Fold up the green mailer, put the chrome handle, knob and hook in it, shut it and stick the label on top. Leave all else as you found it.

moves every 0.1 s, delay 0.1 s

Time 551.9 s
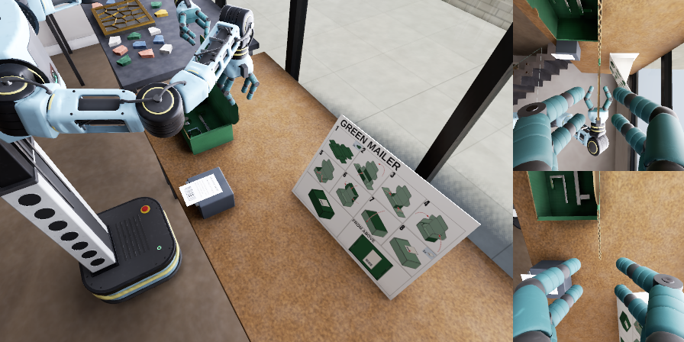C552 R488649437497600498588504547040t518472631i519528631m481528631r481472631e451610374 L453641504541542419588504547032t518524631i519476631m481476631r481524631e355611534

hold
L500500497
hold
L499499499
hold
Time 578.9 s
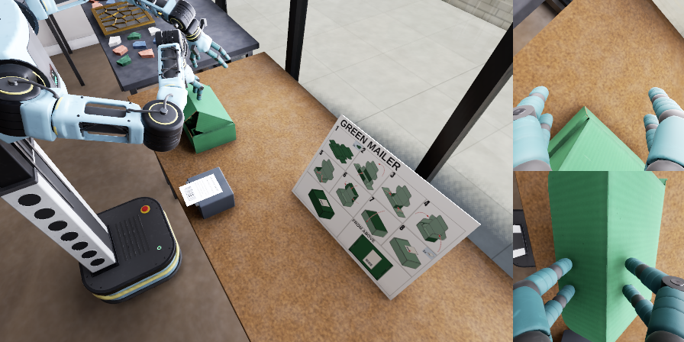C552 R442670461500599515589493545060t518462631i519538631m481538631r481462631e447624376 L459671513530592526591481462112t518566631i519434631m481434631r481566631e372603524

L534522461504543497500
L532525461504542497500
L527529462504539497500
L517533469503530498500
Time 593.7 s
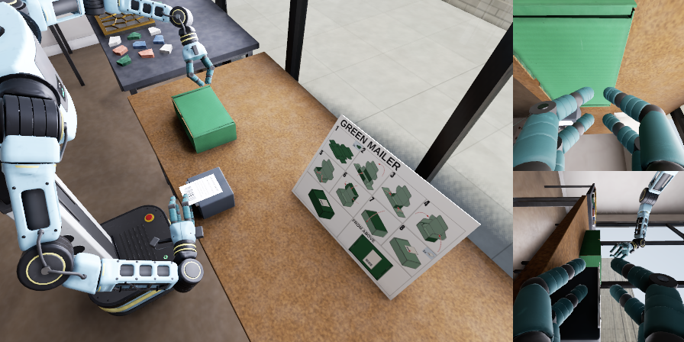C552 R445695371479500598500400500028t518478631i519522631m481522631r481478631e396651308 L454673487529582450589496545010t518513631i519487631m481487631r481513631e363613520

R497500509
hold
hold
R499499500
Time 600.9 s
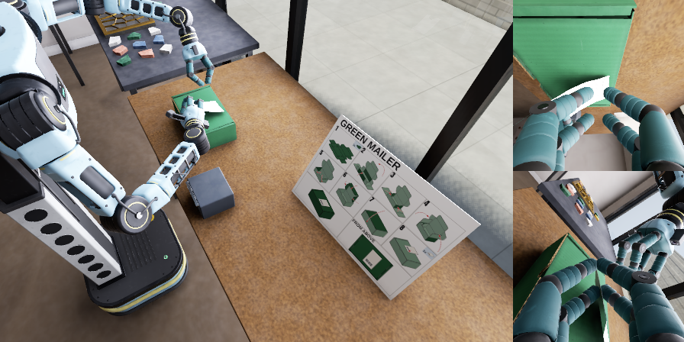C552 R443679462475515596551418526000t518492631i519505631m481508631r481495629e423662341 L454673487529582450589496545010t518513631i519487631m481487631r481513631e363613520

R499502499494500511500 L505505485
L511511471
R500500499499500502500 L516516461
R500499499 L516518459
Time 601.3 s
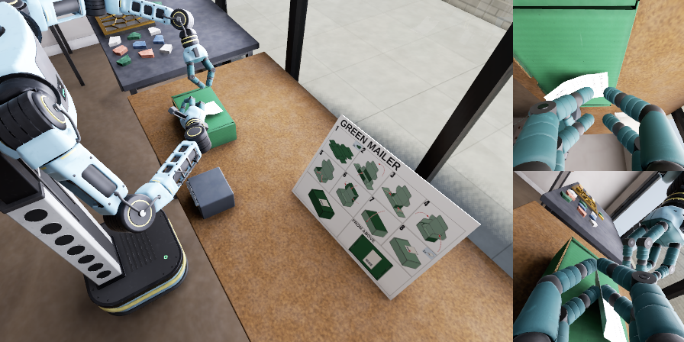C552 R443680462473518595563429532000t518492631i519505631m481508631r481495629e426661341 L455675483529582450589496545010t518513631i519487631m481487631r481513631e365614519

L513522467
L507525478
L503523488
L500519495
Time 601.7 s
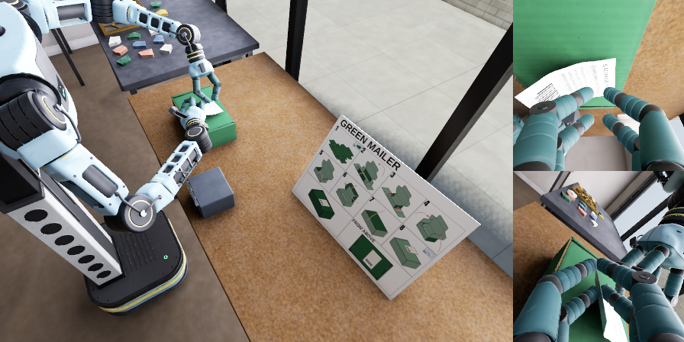C552 R443680462473518594563429532000t518492631i519505631m481508631r481495629e426661341 L460682472528582450589497545010t518513631i519487631m481487631r481513631e372618514

L499514498
L499512500
L499510500
L499510500
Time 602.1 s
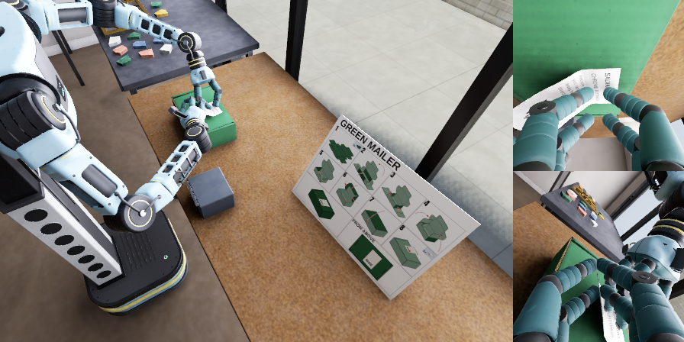C552 R443680462473518594563429532000t518492631i519505631m481508631r481495629e426660341 L461687470529582450589496545010t518513631i519487631m481487631r481513631e373620512

hold
Li500500501
hold
Lt501500500
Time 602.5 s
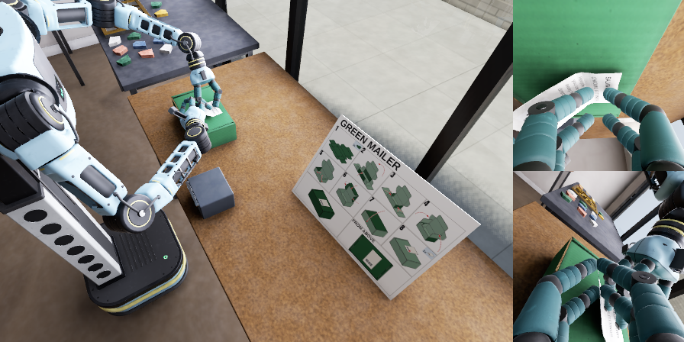C552 R443680461473518595563429532000t518492631i519505631m481508631r481495629e426661341 L461687470529582451589496546010t518513631i519487630m481487631r481513631e373620512

R501498501t500502499i500497499m500498499r500502499 Li500500502
R502495502t500501500i500501500m500499500r500499500
R503495502t500498500i500502500m500502500r500498500
Rt500495500i500504500m500504500r500496500 Lt502500500
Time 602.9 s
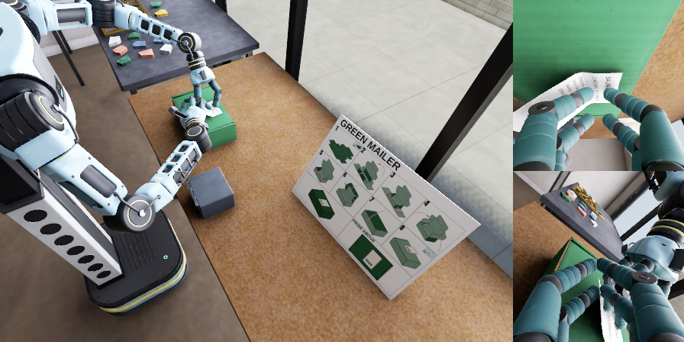C552 R443680462473518595563429532000t518492631i519505631m481509631r481495629e426660341 L461687470529582451589496546010t518513631i519487630m481487631r481513631e373620512

Rt500494500i500509500m500507500r500492501
R500501501t500495500m500507500r500489502 Li500499502
R499501500t500497500m500507500r500489502
R497502500m500507501r500489502 Lt501500501i500499502
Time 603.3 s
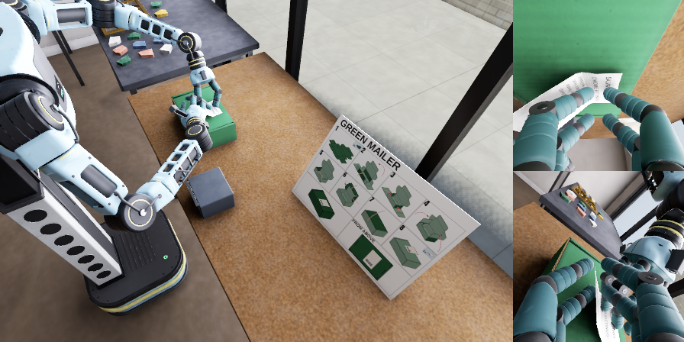C552 R444679462473518594563429532009t518486631i519512632m481511630r481489629e427660341 L461687470528582450589496545010t519513631i519487631m481487631r481513631e373620512

R496501500m500507501r500491502
R494500499r500492501 L499510500i500499503
R493500498m500505501r500494501
R492499497r500495501 Lt502501501
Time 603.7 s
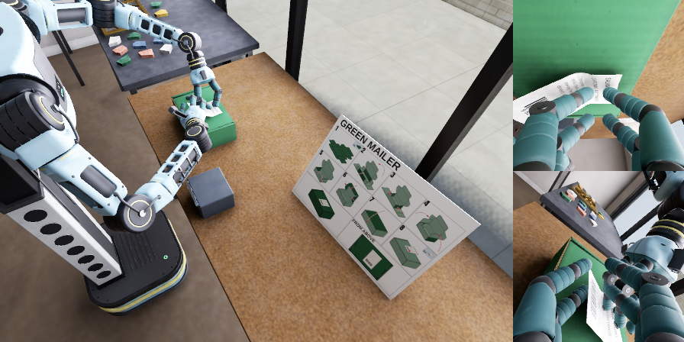C552 R443680461473518595563429532014t518485631i519515632m481516631r481482631e426660341 L461687470528582450589497545009t518512631i519487631m481487631r481513631e373620512

R491499496
R490499496m500500501 Lt501502501
R487499494m500497500r500496501
R484498493r500496501 Lt501503500i500501501
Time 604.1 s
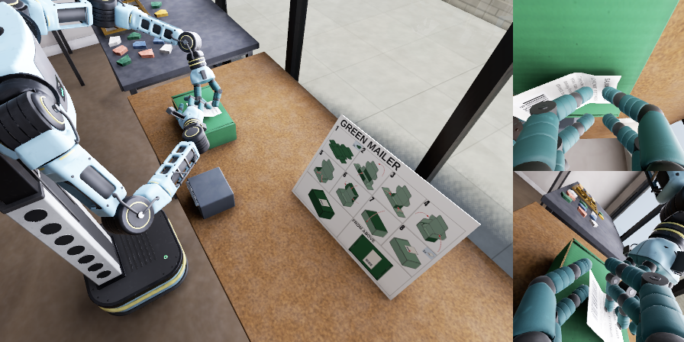C552 R442680461474518595563429531014t518485631i519515632m481519631r481482631e425661339 L460687471528582450589497545009t519511631i519486632m481487631r481513631e373620512

R487499488r500504500 Lt501503500
R489500482r500506499
R494498471501500499500 Li500498501
R501496461502499497500m500499500e492488464
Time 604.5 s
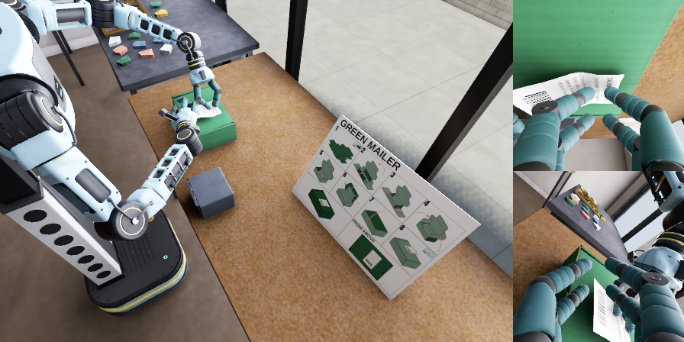C552 R436679457473518595563429532014t518485631i519515632m481517631r481481631e423660335 L460687470528582451589496545010t519514631i519488631m481487631r481513631e373620512

R509494454503499496500 Lt500501501
R515494451503499494500r500501500 Li500498502
R517493450503500494500 Lt500501501
R518493450504500494500 Li500498502
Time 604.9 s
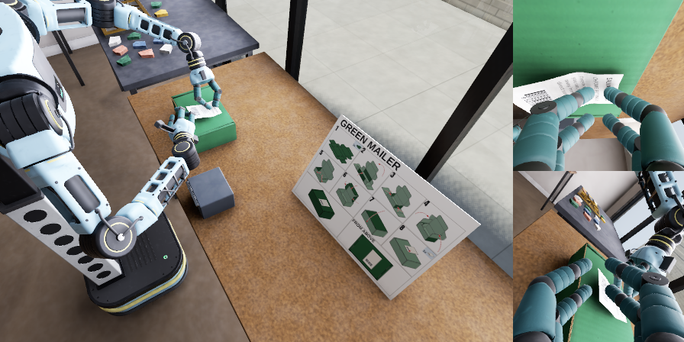C552 R438677442474518595560426530014t518485631i519515632m481516631r481484631e420655322 L460687470529582451589496546010t519513631i519488631m481487631r481513631e373620512

R518493450504500494500
R518493450504499494500
R515494459503499494500 Li500497502
R510497475 Lt500501501
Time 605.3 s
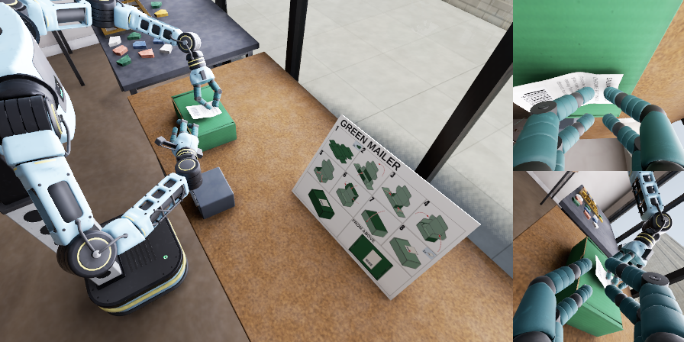C552 R443674425475516596554420527014t518485631i519515632m481516631r481484631e415649311 L460687470529582451589496546010t519513631i519488631m481487631r481513631e373620512

hold
R503500499501500500500
hold
Li500497502
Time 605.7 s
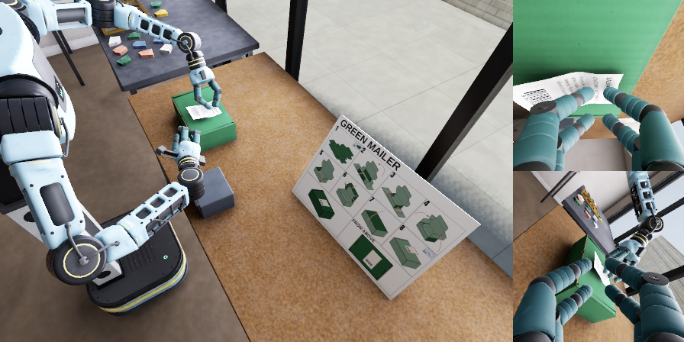C552 R445674418475515596551418526014t518485631i519515632m481516631r481484631e413647308 L460687470529582451589496546009t519513631i519487631m481487631r481513631e373620512

hold
hold
R502502501e502498499
hold
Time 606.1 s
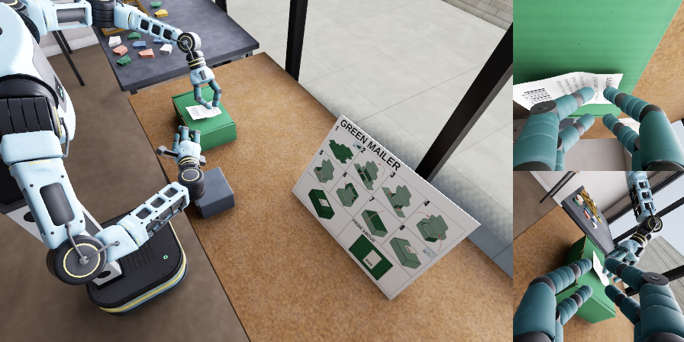C552 R446673418475515596551418526014t518485631i519515632m481516631r481484631e413647308 L460687470529582451589496546009t519513631i519487631m481487631r481513631e373620512

R502502502 Li500496502
hold
hold
Lt500502501
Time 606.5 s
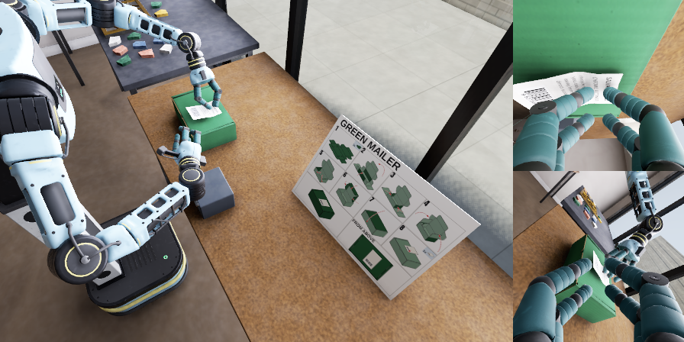C552 R446674418475515596551418526014t518485631i519515632m481516631r481484631e414647308 L460687470529582451589496546009t519513631i519487631m481487631r481513631e373620512

hold
Lt500504501i500494502m500498500r500502500
L499504500500501501500t500518500i500480501m500486500r500514500
L498497500502501502500t500522500i500476501m500485500r500515500
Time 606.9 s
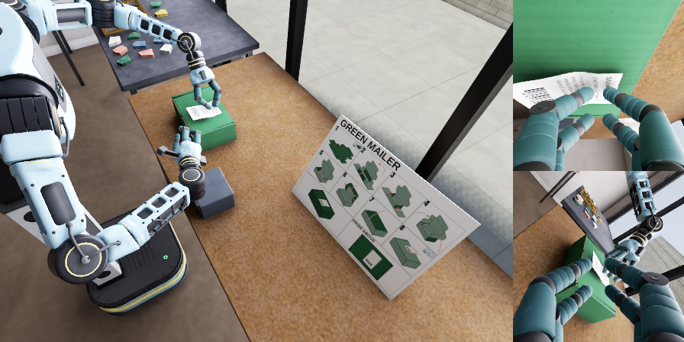C552 R446674418475515596551418526014t518485631i519515632m481516631r481484631e414647308 L460687470529582451589496546010t519513631i519487631m481487631r481513631e373620512

L496492495510501506500t500524500i500473501
R500500500 L492490487520500511500t500510500i500476501
L488491482528499514500t500498500i500492500
L483495482532498516500t500493500i500505500
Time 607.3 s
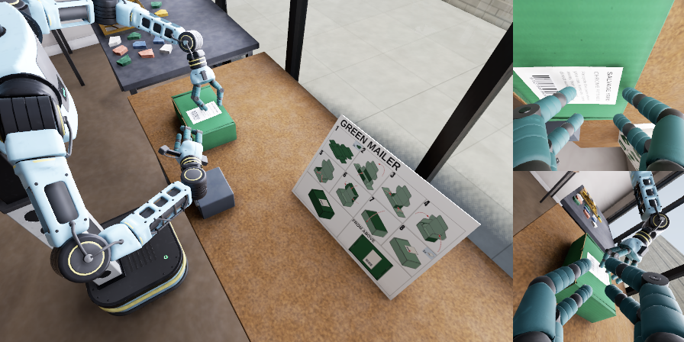C552 R447674419475515596551418526014t518485631i519515632m481516631r481484631e414647308 L460686469523588459590498545056t518536631i519464632m481473631r481527631e376616511

L476502490531498515500i500510500
R499500500 L467508500527499513500
L470516505519500509500i500505499
L479523505
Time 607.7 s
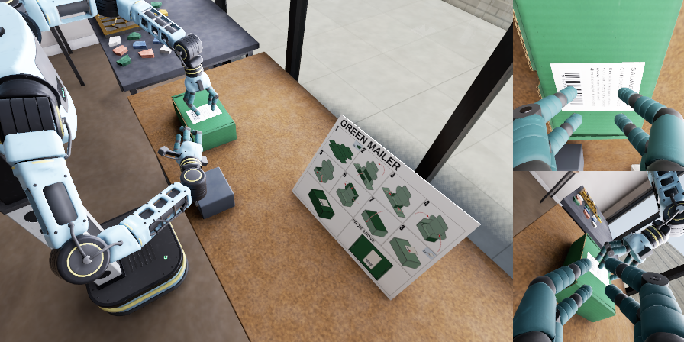C552 R447674418475514596551418526014t518485631i519515632m481516631r481484631e414647308 L452686465507599492589497545044t518529631i519469632m481472631r481528631e385606505

L490521502
L496513501
L497506501i500500501
L498498501
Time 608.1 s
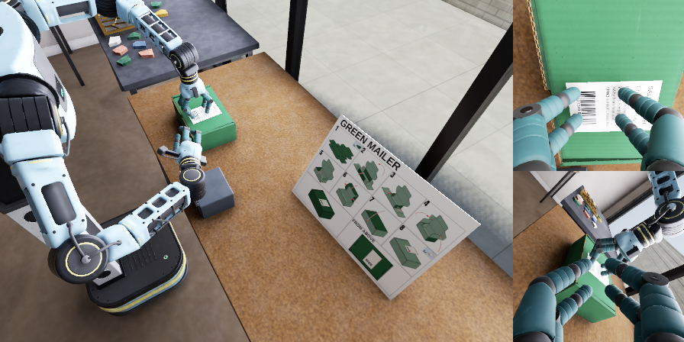C552 R446674418475515596551418526014t518485631i519515632m481516631r481484631e414647308 L447690467504600501589496545042t518530631i519472630m481473630r481529631e386606504

L501495496t500497500i500503500m500504500r500494499e503495497
L505494488t500493499i500509498m500509498r500489498e508496491
L505500485t500499500i500499500m500499500r500501500e509500489
L503511489r500504501
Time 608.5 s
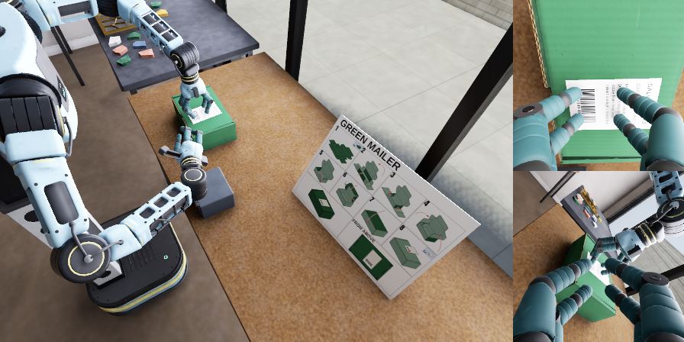C552 R447674419475515596551418526014t518485631i519515632m481516631r481484631e414647308 L448689466503600501589497545037t518527631i519474630m481476630r481525630e386605503

L501515496t500503501
hold
L499506500t500503501i500497501m500496501
L500498500r500504501
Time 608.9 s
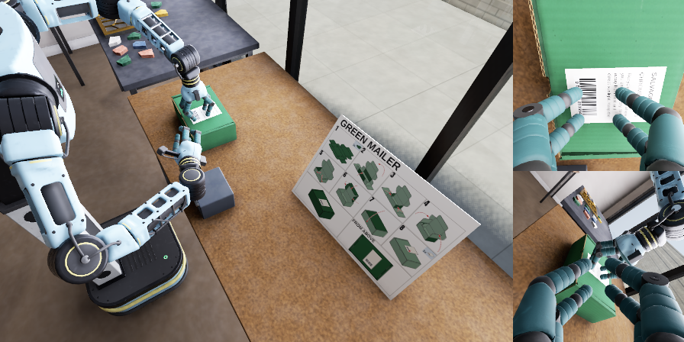C552 R446674418475515596551418526014t518485631i519515632m481516631r481484631e414647308 L449690463503600501589496545036t519527630i519474630m481475630r481526631e388606501

L504495506t500503501i500496502m500495502
L509493514t500503501i500496502m500495502r500505501
L509500515i500499500m500499500r500502500
L505510510t500499500r500499500
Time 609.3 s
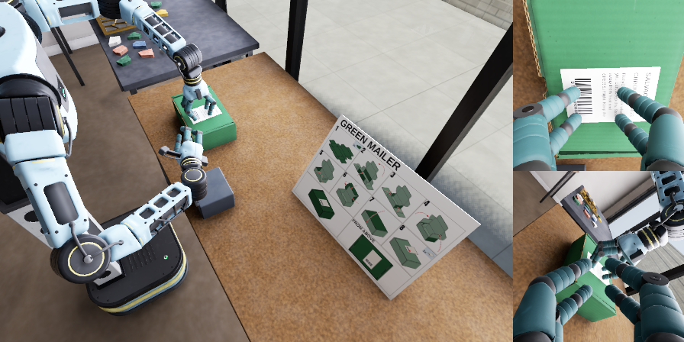C552 R447674419475515596551418526014t518485631i519515632m481516631r481484631e414647308 L451689464503600501589497545043t519529631i519471632m481471632r481529631e388606501

L501514504i500501499
L499512502m500501500
L499506502i500502500m500501500
L500499502
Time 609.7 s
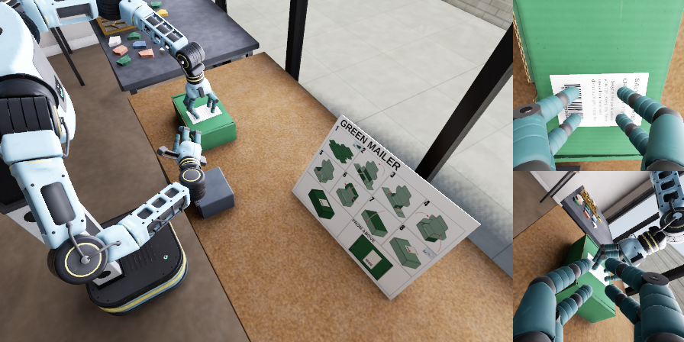C552 R446674418475514596551418526014t518485631i519515632m481516631r481484631e413647308 L452690467503600501589496545043t519529631i519470631m481471631r481530631e389607500

L506495502m500502500
L516494501r500498500
L517500500m500501500
L510510499r500500499
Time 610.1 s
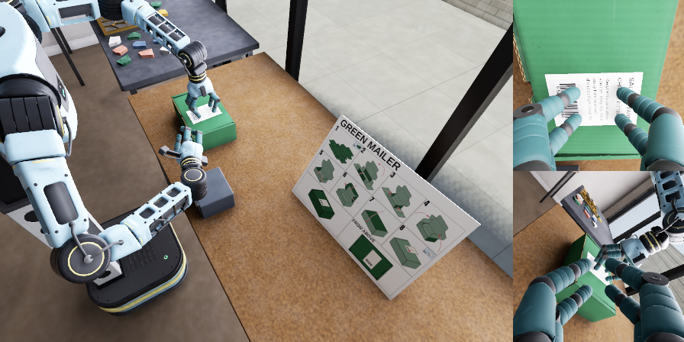C552 R447674419475515596551418526014t518485631i519515632m481516631r481484631e414647308 L455689467503600501589497545040t519528631i519472631m481472631r481528631e389607500

L503514500r500501500
Lr500501500
L499506500t500501500i500499500m500499500
L499498501i500499501
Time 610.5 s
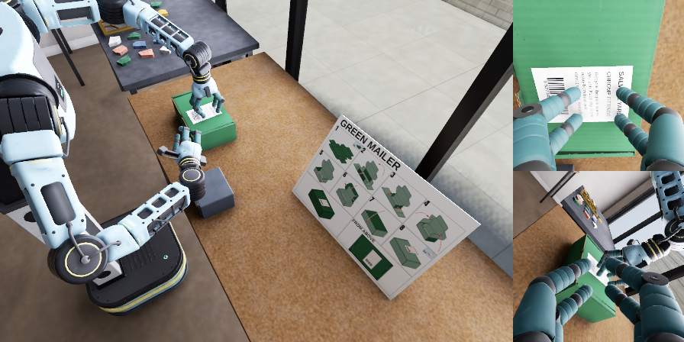C552 R446674418475515596551418526014t518485631i519515632m481516631r481484631e414647308 L458690467503600501589497545039t519528631i519473630m481473631r481528631e391608497

L496495506t499501500m500498501
L492494514i500499501
L490500515
L492510510m500501500
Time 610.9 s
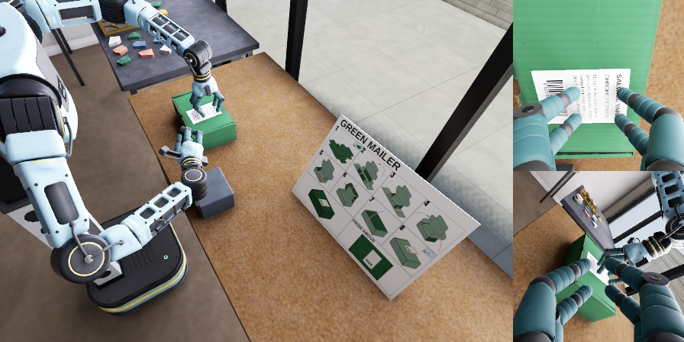C552 R447674419475515596551418526014t518485631i519515632m481516631r481484631e414647308 L457689469503600501589497545041t518529631i519471631m481471631r481528631e390608499

L496514504m500501500
Lt501500500
L499506502
L499498502
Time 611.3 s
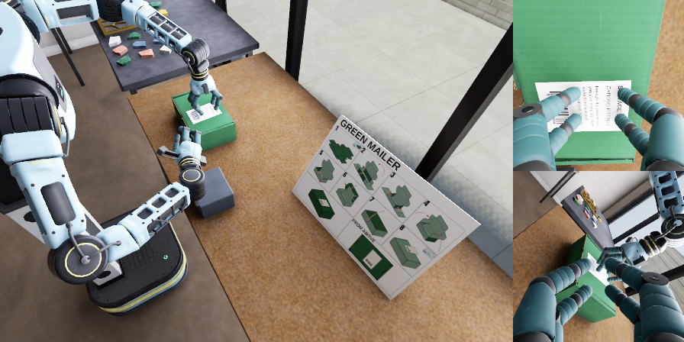C552 R446674418475514596551418526014t518485631i519515632m481516631r481484631e413647308 L456690471503600501589497545041t518529631i519472631m481471631r481529631e389608500

L499496502
hold
L498496500
hold
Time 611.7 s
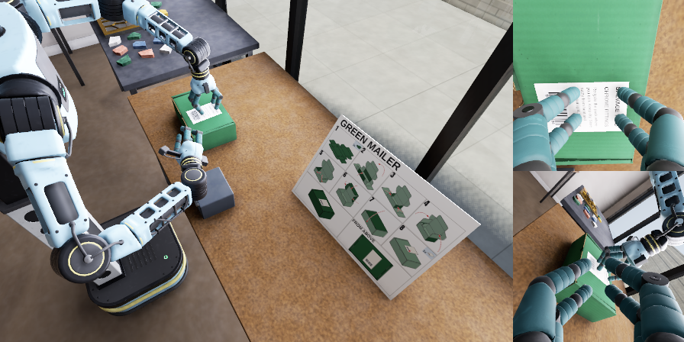C552 R447674419475515596551418526014t518485631i519515632m481516631r481484631e414647308 L456689471502600501589498545042t519529631i519471631m481471631r481529631e388607500

hold
hold
hold
hold
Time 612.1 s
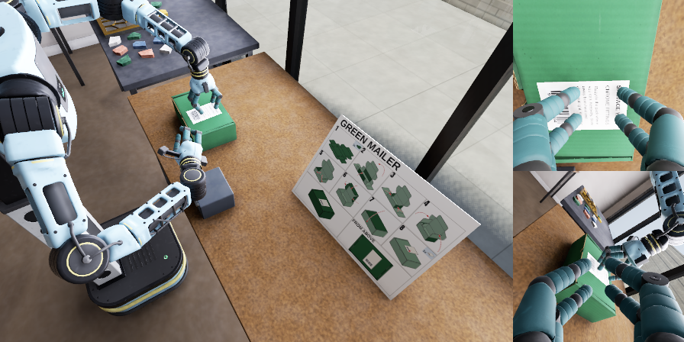C552 R447674418475515596551418526014t518485631i519515632m481516631r481484631e413647308 L456688471503600501589497545042t519529631i519471631m481471631r481529631e388607501

L498500501
hold
hold
hold
R500498498t500491500i500509499m500508499r500492500 L499481497t500508500i500492500m500491500r500509500
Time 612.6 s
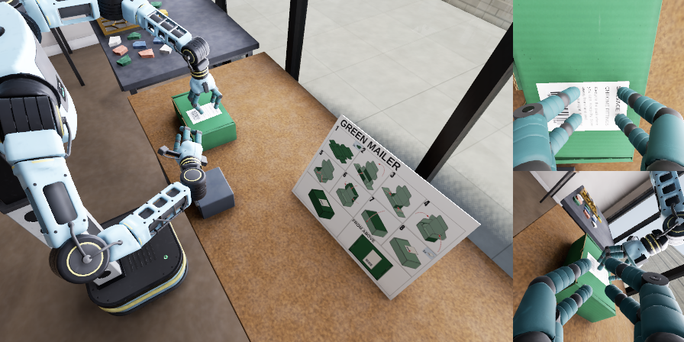C552 R447674418475515596551418526014t518485631i519515632m481516631r481484631e413647308 L456689471503600501589497545042t519529631i519471631m481471631r481529631e388607501

R501496495t500479500i500521499m500520499r500480500 L497464496500499499500t500514500i500486500m500485500r500515500
R502494493t500474500i500527500m500526500r500474500 L488456509499499499500
R502493492m500521500 L476463526496500499500
R502493493t500490500 L466475544494500499500e458485539
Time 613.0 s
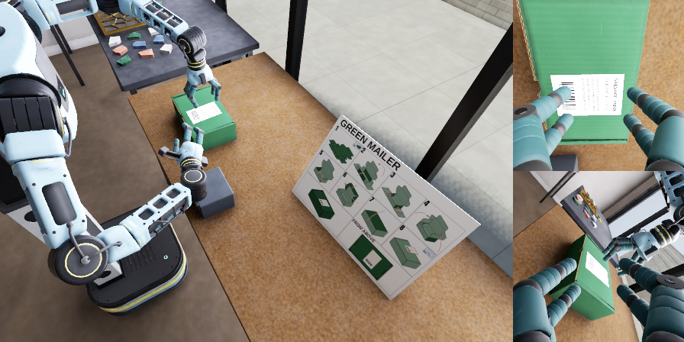C552 R447673417475515596551418526056t518463631i519535632m481535631r481465631e413646307 L454678472504600500589496546066t519541631i519460632m481459631r481541631e387602503

R502494494 L461483553493500498500r500501500
R503494493 L460487556493500498500
R503494492 L459489557492500499500
R503493492r500499500 L459489557492500499500
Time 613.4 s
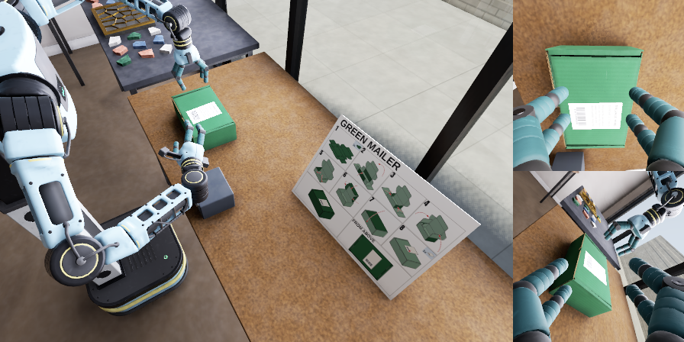C552 R449671414475515596551418526069t518457631i519543632m481543631r481458631e413644306 L442672489507600493589497546069t519543631i519458631m481457631r481543631e371598517

R503494492 L461490554493500499500
L472493538495500499500
L485496520
R500499499
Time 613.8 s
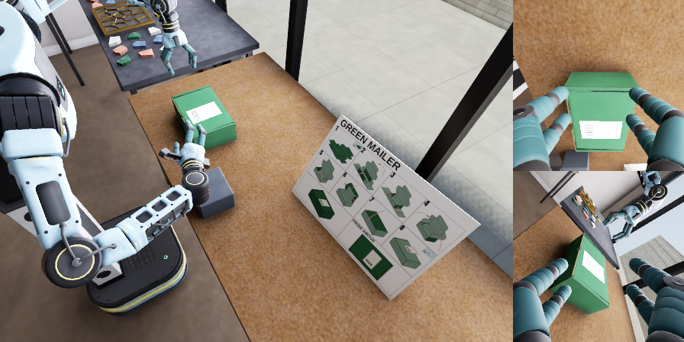C552 R450669412475515596551418526069t518457631i519543632m481543631r481457631e413643305 L430669505508598485589499546069t519543631i519458631m481457631r481543631e353599524

L499499501
hold
hold
hold
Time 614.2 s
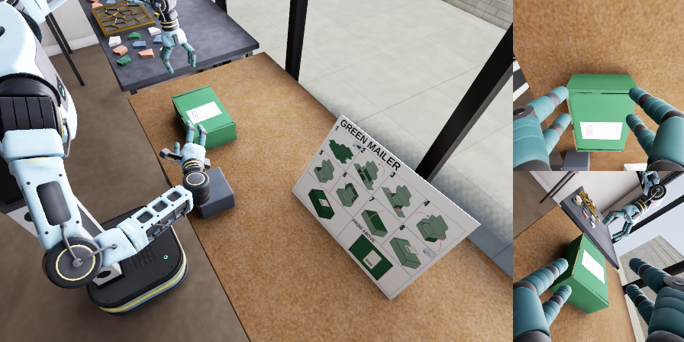C552 R450669412475515596551418526069t518457631i519543632m481543631r481457631e413643305 L430669506508598485589500546069t519543631i519458631m481457631r481543631e351599525

R498499500
R497499499
R497498498
hold
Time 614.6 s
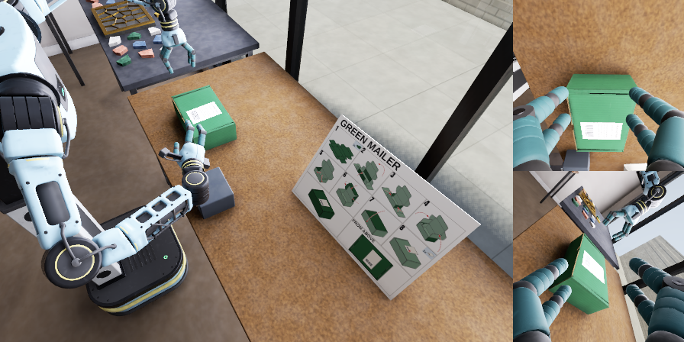C552 R450669412475515596551418526069t518457631i519543632m481543631r481457631e413643304 L430669506508598485589500546069t519543631i519458631m481457631r481543631e351599525

R498499499
hold
hold
hold
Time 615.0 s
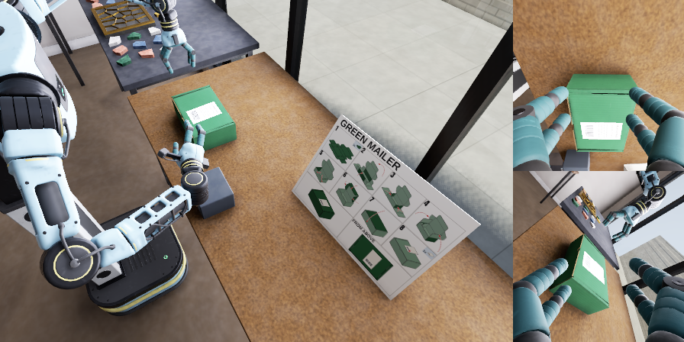C552 R449669412475515596551418526069t518457631i519543632m481543631r481457631e413642304 L430669506508598485589500546069t519543631i519458631m481457631r481543631e351599525

hold
hold
hold
hold
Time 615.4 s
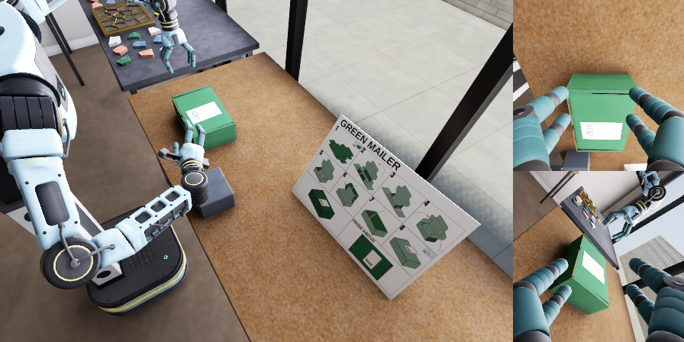C552 R449669412475515596551418526069t518457631i519543632m481543631r481457631e413642304 L430669506508598485589500546069t519543631i519458631m481457631r481543631e351599525

done
